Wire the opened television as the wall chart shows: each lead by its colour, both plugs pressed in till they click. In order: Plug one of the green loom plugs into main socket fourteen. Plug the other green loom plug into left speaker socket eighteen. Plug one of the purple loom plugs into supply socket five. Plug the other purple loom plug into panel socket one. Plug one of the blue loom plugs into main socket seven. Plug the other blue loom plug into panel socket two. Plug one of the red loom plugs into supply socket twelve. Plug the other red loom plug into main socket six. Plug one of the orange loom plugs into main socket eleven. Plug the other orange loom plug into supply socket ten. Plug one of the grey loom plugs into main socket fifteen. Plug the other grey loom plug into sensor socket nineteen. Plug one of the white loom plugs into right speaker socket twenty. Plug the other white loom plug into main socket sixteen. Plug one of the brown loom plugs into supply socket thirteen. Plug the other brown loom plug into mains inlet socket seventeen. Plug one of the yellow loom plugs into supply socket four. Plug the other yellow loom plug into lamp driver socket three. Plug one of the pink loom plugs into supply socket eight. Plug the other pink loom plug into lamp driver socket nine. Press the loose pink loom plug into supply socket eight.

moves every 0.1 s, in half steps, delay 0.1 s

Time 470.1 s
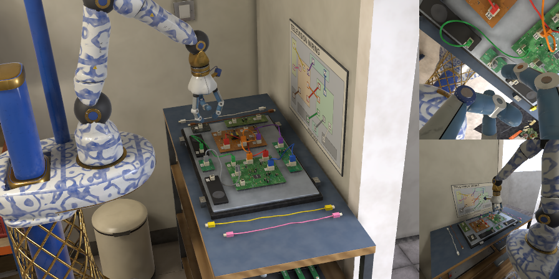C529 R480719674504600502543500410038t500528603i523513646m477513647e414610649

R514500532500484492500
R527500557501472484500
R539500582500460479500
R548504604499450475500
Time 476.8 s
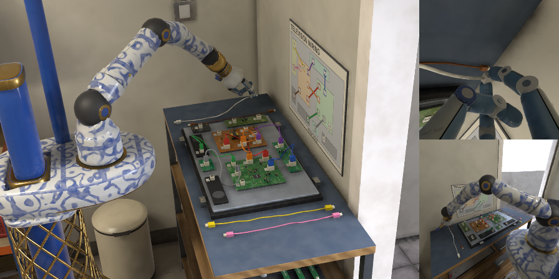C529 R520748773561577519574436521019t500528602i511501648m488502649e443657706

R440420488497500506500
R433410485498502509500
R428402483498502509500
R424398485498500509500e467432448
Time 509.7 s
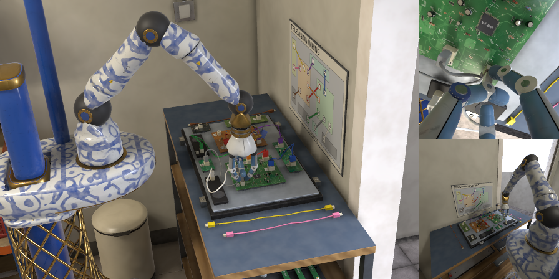C529 R507751631497600501514502401011t500518623i512501649m489502649e451630631

R500512497499508504500
R500512500
R500512500499494504500
R501514499499488504500
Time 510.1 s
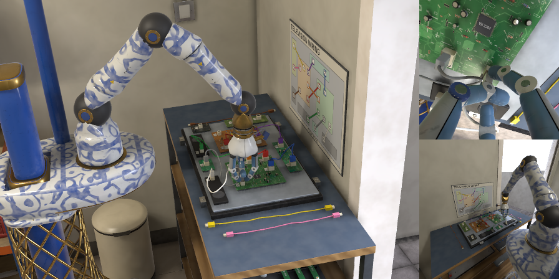C529 R507752631496600501511501401011t500518623i512501649m489502649e452631632

R500514500500490503500
R499514499501496499500
R496514499501506493500
R496514499502512491500
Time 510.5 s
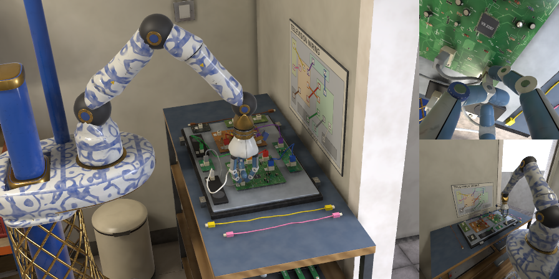C529 R507753631496600501516501401012t500518623i512501649m488502649e453631631

R496514499501508496500
R499514499
R500512500500494506500
R501514499499490510500
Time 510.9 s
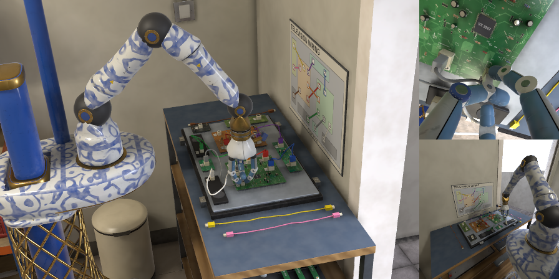C529 R507753631499600501512501401012t500518623i512501649m489502649e452630631

R500514500497496506500
R497514500500502500500t500498498
R499514499501502499500t500494501
Rt500492502
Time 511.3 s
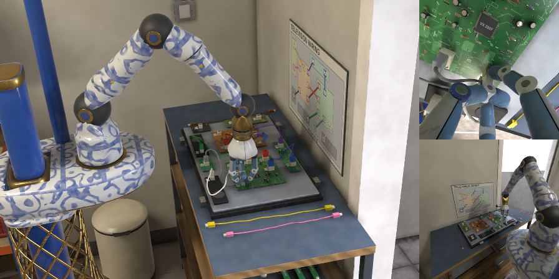C529 R507754631497600501515501401012t500518620i512501649m489502649e453631631

R499510501t500498499
R499508501t500501500
hold
R499508499
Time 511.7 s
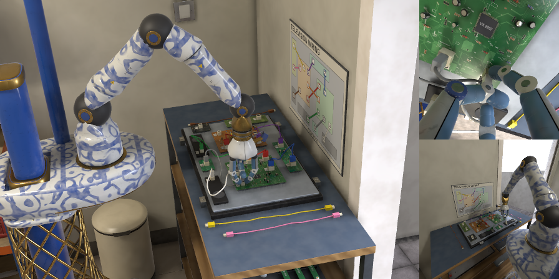C529 R507754631497600501515501401011t500517618i512501649m489502649e453631631

R499508499
hold
hold
Rt500507492i508505500m492505500
Rt500511484
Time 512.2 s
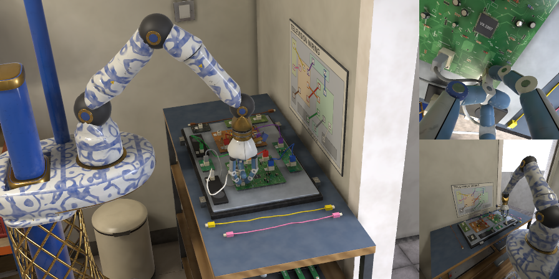C529 R507754631497600501515501401012t500518619i512501649m489502649e453631631

Ri508505500
Ri508505499m491506499
Rt500501495i505506499m495505499
Rt500499496i502505499m497504499
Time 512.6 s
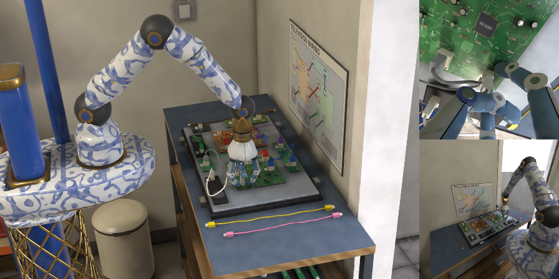C529 R506755630497600501515501401030t500528604i520506649m481507649e453632631

Ri500504499m500503499
Ri499502499
hold
hold
R501494496
